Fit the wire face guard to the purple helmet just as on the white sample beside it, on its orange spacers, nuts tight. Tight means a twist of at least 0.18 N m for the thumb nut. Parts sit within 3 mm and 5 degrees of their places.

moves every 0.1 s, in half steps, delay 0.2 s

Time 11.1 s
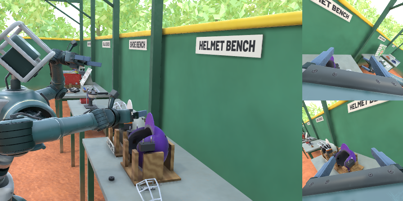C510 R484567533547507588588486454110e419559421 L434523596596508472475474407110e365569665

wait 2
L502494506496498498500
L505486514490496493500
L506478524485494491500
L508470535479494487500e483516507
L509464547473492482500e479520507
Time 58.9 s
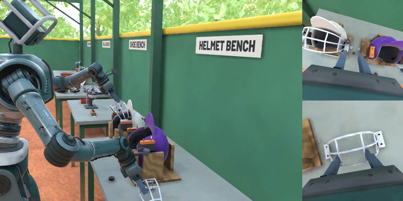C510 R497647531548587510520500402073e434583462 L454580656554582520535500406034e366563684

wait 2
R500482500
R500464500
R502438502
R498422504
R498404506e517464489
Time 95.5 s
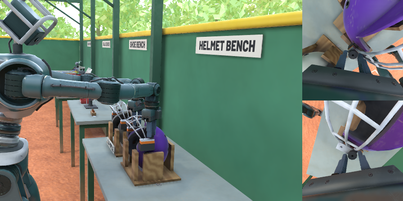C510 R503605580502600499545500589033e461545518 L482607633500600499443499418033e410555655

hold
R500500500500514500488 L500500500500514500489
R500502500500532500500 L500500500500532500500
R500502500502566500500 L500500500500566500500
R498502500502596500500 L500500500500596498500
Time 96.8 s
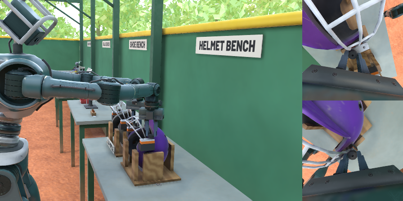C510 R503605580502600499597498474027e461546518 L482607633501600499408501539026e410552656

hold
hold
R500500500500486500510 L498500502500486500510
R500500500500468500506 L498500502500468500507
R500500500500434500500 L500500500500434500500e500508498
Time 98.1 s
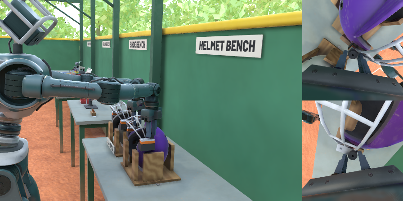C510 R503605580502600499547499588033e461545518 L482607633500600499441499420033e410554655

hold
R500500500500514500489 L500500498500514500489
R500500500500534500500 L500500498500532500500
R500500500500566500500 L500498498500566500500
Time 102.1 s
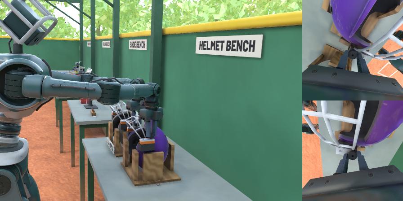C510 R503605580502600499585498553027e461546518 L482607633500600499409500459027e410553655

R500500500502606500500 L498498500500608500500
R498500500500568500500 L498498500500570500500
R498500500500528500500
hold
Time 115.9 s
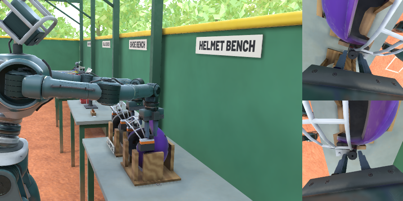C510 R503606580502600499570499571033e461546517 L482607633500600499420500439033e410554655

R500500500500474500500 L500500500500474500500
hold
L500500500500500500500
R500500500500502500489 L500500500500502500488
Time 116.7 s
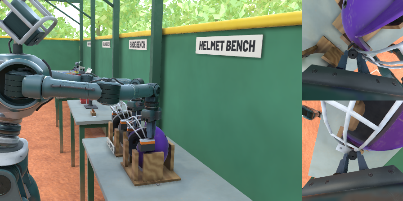C510 R503606580502600499555499584026e461546517 L482607633500600499434499425027e410554655

R500500500502610500495 L500500498500612500493
R500500500502614500500 L500500498500614500504
R500500500502614500500 L500500498500614500500
R500500500502608500500 L498500498500608500500
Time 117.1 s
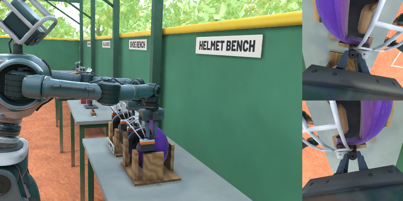C510 R503606580502600499597498525026e461546517 L482607633500600499401500489027e410553656

R500500498502570500500 L498500498500570500500
hold
R500500500500504500500 L496500498
hold
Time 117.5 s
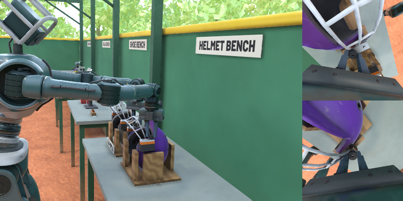C510 R503606580502600500597498474026e461546517 L482607633500600499408500539027e410552656

hold
hold
L500500500500500500500
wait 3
R498500500500486500510 L498500500498486500510
R498500500498468500508 L496500498498466500506
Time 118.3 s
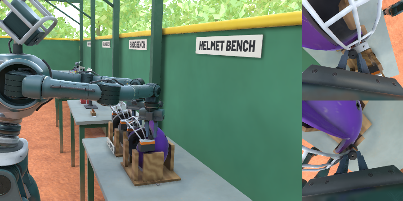C510 R503606580502600500597498474026e461547517 L482607633500600500408501540027e410552656

R500500500498434500500 L498500500500434502500
R502498500498404500500 L500500500500404502500
R500500500498390500500 L500500500500390500500
R500500500498386500500 L498500500500386500500
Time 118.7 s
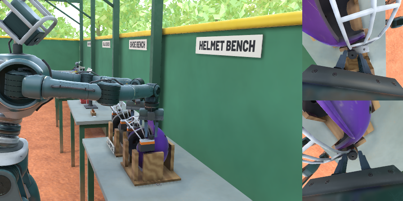C510 R503606580502600499598498518034e461546517 L482607633500600499400500497033e410552655

R500500500498386502500 L500500500500386500500
R500500498498394502500 L500500500500394500500
R500500500500432500500 L500500500500432500500
R500500500500474500500 L500500500498472500500
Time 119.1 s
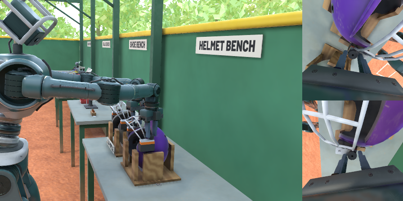C510 R503606580502600499556500583034e461546517 L482607633500600499433499426033e410553655

hold
R500500500500500500500 L500500500500500500500
hold
hold
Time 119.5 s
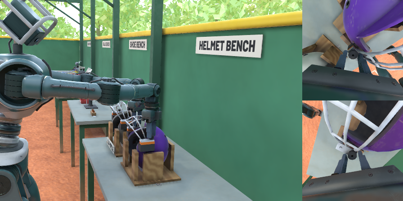C510 R503606580502600499546500589034e461546517 L482607633500600499443499418033e410554656

R500502500500514500488 L500500498500514500489
R498502498500532500500 L500500498500534500500
R498502498502566500500 L500500498500566500500
R500500500502596500500 L500498500500596500500
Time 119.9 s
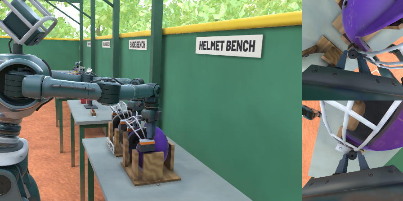C510 R503606580502600499555499584028e461546517 L482607633500600499434499425027e410553655

R500500500502610500500 L500500500500610500500
R500500500502614500493 L500500500500614500493
R500500500502614500504 L500498500500614500504
R500500500502608500500 L498498500500608500500
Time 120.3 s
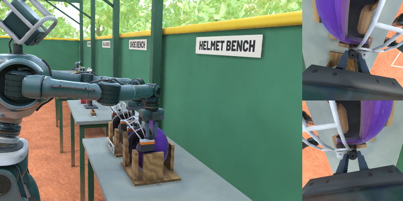C510 R503606580502600500597498525027e461546517 L482607633500600499401500489027e410552656

R500500500500570498500 L498498500500570500500
hold
R500500500500504500500 L498500500500504500500
hold
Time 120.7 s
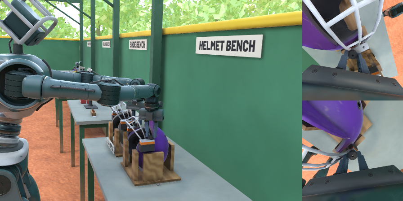C510 R503606580502600499597498474027e461547517 L482607633500600499408500539027e410551656

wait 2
R500500500500486500510 L498500500500486500510
R500500500500468500506 L498500500500466500506
R500500500500434500500 L498500500500434500500
R500500500498404500500 L500500500500404500500
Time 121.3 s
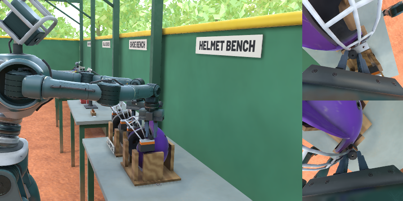C510 R503606580502600499598498480032e461547517 L482607632500600499406500534032e410551656

R500500500498390500500 L500500500498388500500
R500500500498386500500 L500500500498386500500
R500500500498386500500 L500500500500386502500
R500500500498394500500 L500500500500394502500e498512496
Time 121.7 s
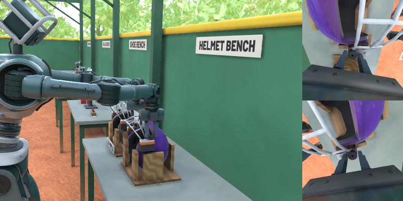C510 R503606580502600500589498546033e461546517 L482607632500600499406500466033e410552656

R500500500498430502500 L500500500500430500500
L500500500500472500500
R498500500500496500500 L500500500
hold
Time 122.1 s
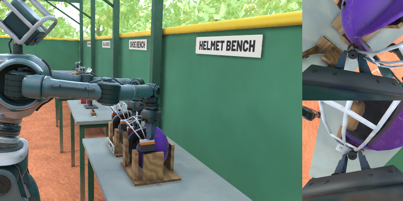C510 R503606580502600499546500589033e461546517 L482607633500600499442499418033e410554655

R500500500
R500500500500502500489 L500500500500504500489
R500500500502514500500 L500500500502514500500
R500502498502532500500 L500500498502530498500
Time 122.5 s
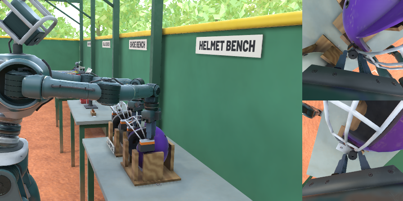C510 R503606580502600499546500589033e461546517 L482607632500600499442499418032e410554655

R500502498502564500500 L500500498502564498500
R500500500502594500500 L500500498500596500500
R500500500502610500494 L500500498500612500496
R500500500502614500500 L500500498500614500500
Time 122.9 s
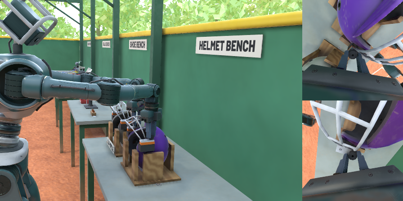C510 R503606580502600500572498569027e461546516 L482607633501600500419500442026e410553656

R500500500502614500500 L500500498500614500500
R500500500502608500500 L500500498502608500500
R500500498502570498500 L498498498500570500500
R500500498500528498500 L498498498500528500500
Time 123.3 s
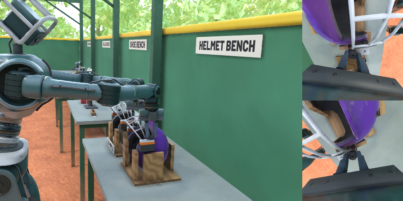C510 R503606580502600500600498495027e461547516 L482607633501600500402501519026e410551656

hold
hold
hold
hold
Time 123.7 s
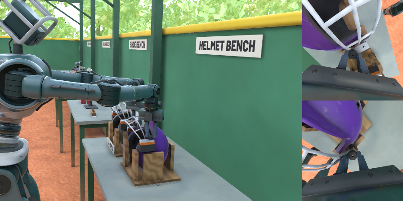C510 R503606580503600500597497474027e461547516 L482607632501600500408501540025e410551656

hold
hold
R500498498
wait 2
R500498498500486500510 L498500500500486502510
R500498498500468500506 L498500500500466502507
R500498500498434500500 L498500500500432500500
R500500502498404500500 L500500500500404500500
R500500502498390500500 L500500500498390500500
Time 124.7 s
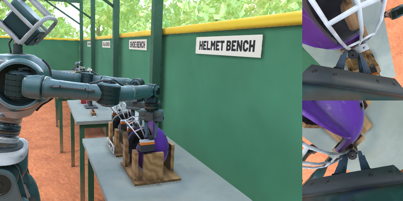C510 R503606579503600500599497490033e461546516 L482607632500600500403500524032e410551656

R500500500498386500500 L500500500498386500500
R498500500498386500500 L500500500500386500500
R498500500498394500500 L500500500500394500500
R500500500498430500500 L500500500500430498500
